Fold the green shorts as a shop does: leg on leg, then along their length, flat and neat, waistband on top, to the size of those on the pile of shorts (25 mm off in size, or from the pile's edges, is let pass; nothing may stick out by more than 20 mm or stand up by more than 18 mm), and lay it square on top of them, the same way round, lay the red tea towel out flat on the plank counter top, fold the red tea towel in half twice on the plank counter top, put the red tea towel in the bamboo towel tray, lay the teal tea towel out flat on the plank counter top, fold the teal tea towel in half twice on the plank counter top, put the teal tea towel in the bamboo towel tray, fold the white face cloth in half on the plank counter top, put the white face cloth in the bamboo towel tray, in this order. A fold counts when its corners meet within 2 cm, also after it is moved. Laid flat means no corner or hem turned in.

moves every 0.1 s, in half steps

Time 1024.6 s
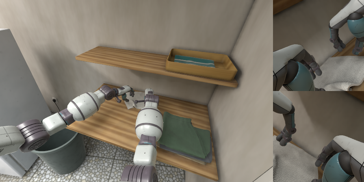C535 R528663455505590543512456589035t522531653i530586655m506586655e506632296 L491665460528590534442544431036t521470653i530414655m506414655e380631343

hold
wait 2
L501502502
hold
L500500500
hold
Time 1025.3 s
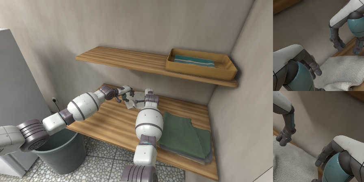C535 R528663455505590544512456589035t522531653i530586655m506586655e506632296 L491665461528590534442544431036t521470653i530414655m506414655e380631343

hold
R503504503 L502504499
R506510504 L506508500
R507516508 L510512499500502500500
R507518508 L512516498
R507522508499500498500 L511520496500502500500
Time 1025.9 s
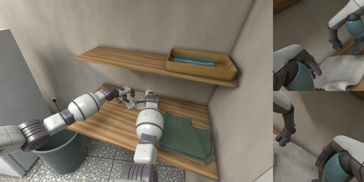C535 R530666456505590543512456589035t522531653i530586655m506586655e506631297 L493667460529590533442544432036t521470653i530414655m506414655e381631343

R504526505 L511524496
R501526504 L508524497
R501522502 L504520499
R501516502 L502518499
R500512500 L500514500
